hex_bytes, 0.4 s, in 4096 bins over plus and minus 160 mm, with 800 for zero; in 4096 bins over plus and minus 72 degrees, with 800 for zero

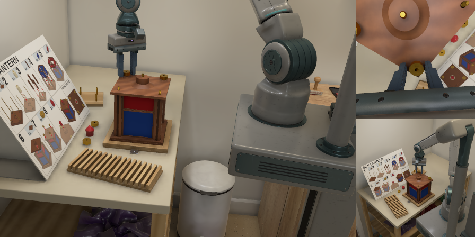R -129 430 1179, 0 100 0, -81 0 -58, 33. Base. Camera 619, 4 44 90, 100 -8 0

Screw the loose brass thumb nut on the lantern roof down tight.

7F97FE8068037FCDA7FF4800800800
